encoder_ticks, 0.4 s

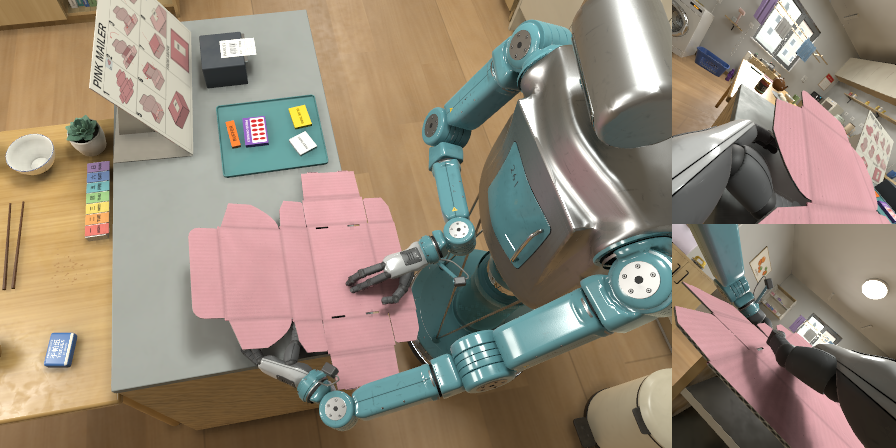R joints 29 13 -82 103 -50 -75 82, 417 45 798, 58 10 -81, 80 13 59, 13, tips 72 84 72, 21 110 122, 3 113 123. L joints 48 7 -1 35 92 -57 -10, 650 111 848, -1 -99 -15, -99 -1 12, 95, tips 12 4 123, 21 -105 124, 4 -106 125. Torso joints 286. Base. Camera 612 422 1907, -11 -44 -89, -98 18 4
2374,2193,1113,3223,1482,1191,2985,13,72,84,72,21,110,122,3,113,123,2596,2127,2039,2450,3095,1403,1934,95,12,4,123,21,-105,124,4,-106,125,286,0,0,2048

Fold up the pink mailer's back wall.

2380,2190,1109,3186,1510,1208,3001,0,70,84,72,23,101,126,7,97,126,2600,2127,2037,2447,3094,1403,1940,96,19,8,122,21,-105,124,4,-107,125,285,0,0,2048
